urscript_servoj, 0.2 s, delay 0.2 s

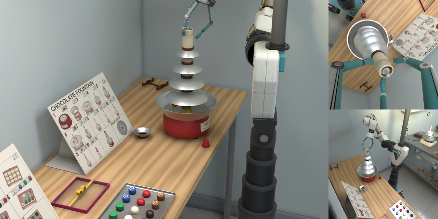R joints 14 127 26 124 -51 81 -138, 334 -237 458, 35 0 -94, 94 0 35, 59, tips 0 -36 200, 31 18 200, -31 18 200. Torso joints 388. Base. Camera 104 1889 1078, 14 -90 -42, -99 -16 0
servoj([0.2491, 2.2164, 0.4510, 2.1705, -0.8943, 1.4199, -2.4006])
rq_move(168)
set_thumb([0.000, -0.036, 0.200])
set_index([0.031, 0.018, 0.200])
set_middle([-0.031, 0.018, 0.200])
set_torso([0.388])
set_base([0.000, 0.000, 0.0000])

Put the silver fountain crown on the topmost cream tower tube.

servoj([0.2507, 2.2669, 0.5020, 2.0488, -0.8227, 1.5019, -2.4623])
rq_move(169)
set_middle([-0.031, 0.019, 0.200])
